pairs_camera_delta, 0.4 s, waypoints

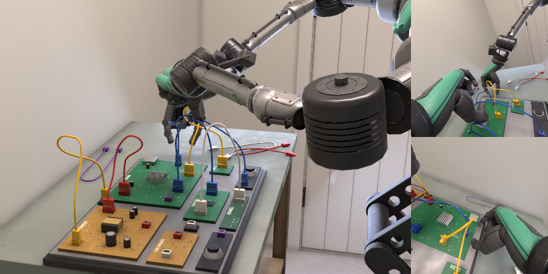R -53 3 1336, -10 99 -4, -97 -8 23, 20, tips 15 22 124, 15 71 126, 6 44 74, -10 40 66, -21 39 60. L -30 -58 1186, 6 65 76, 35 70 -62, 27, tips 16 -18 107, 16 -75 108, 6 -44 74, -10 -40 66, -22 -39 59. Base. Camera 514, 0 -95 -32

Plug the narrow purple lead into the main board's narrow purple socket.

R: position x=+0 y=+0 z=+0 thumb thumb_x=+0 thumb_y=+0 thumb_z=+0 index index_x=+0 index_y=+0 index_z=+0 middle middle_x=+0 middle_y=+0 middle_z=+0 ring ring_x=+0 ring_y=+0 ring_z=+0 little little_x=+0 little_y=+1 little_z=+0 | L: position x=+0 y=-6 z=-9 rotation rx=+0.0 ry=+0.1 rz=-0.1 grip=-1 thumb thumb_x=+0 thumb_y=+0 thumb_z=+0 index index_x=+0 index_y=+0 index_z=+0 middle middle_x=+0 middle_y=+0 middle_z=+0 little little_x=+1 little_y=+0 little_z=+1 | base forward=+0 left=+0 turn_left=+0.0
